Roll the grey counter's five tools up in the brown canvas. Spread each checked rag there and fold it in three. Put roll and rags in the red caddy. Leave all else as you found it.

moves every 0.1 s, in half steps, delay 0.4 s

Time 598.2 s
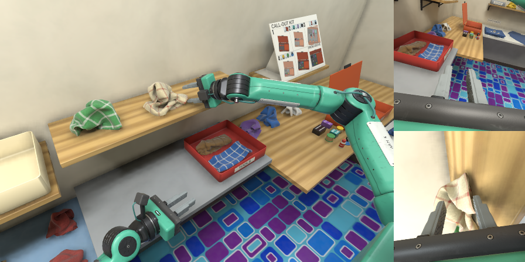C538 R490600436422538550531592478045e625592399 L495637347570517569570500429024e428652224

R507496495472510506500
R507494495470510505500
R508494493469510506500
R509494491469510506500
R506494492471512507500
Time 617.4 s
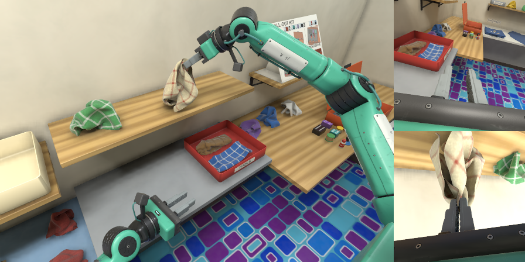C538 R491568426427561530461500408003e612576391 L495638347570517569570500429024e428653224

R504490497500502500500
R506476497501504503500
R507464495502504505500
R510454494503504506500
R511448492503506506500
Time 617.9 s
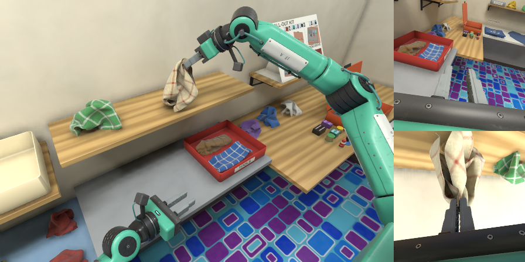C538 R491567426427561531461500408003e612576391 L495638347570517569570500429024e428653224

R511442492503508506500
R511442492503508506500
R512446490503508506500
R515450488502508505500
R520454483500508504500
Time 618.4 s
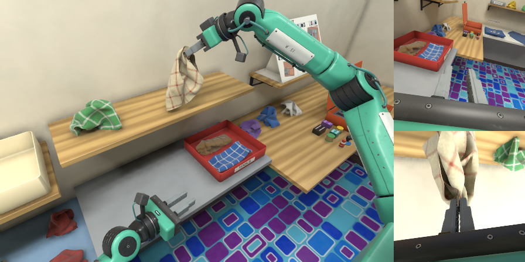C538 R493556424426557535457500410003e612572389 L495637347570517569570500429024e428652224

R523458483498510504500
R525462482496512503500
R527468478496514500500
R532478474490516497500
R536490470487518495500
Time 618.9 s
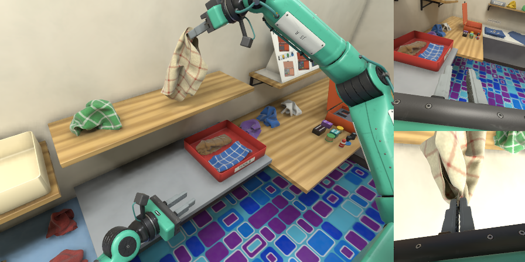C538 R497541421427553543449498414003e613564384 L495638347570517569570500429024e428653224

R541500465483520493500e512476481
R542506463481522492500
R542508463481522492500
R539514464481522492500
R537522468479524493500
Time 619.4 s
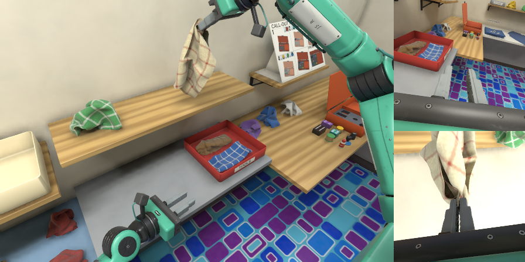C538 R504537415434559548437493422003e615559380 L495638347570517569570500429024e428653224

R535526469477524492500
R533532472478522491500
R529538475480520491500
R526540477480520491500
R526540477478522491500
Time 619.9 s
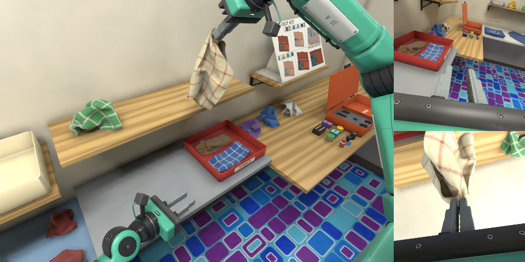C538 R515541405449572548421484440003e619554376 L495638347570517569570500429024e428653224

R526540476478522491500
R526540476480522491500
R523540478481520492500
R518540483481518492500
R515538488483516493500
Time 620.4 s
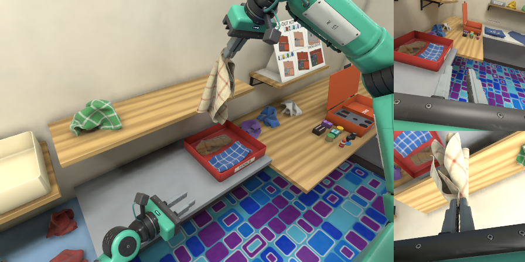C538 R522553398467586540409481464003e620554376 L495638347570517569570500429024e428652224

R514538491485514494500e501506507
R511538492487512495500
R512536490488512496500
R511538492488514493500
R508538493488514493500
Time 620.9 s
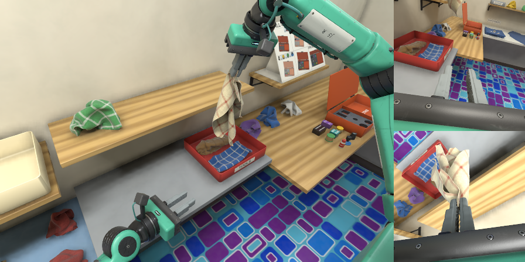C538 R526565394479593529403483483003e621556378 L495638347570517569570500429024e428652224

R506538492487512495500
R508534493488512496500
R508528493491510495500
R508524493493508496500
R506516497494506499500
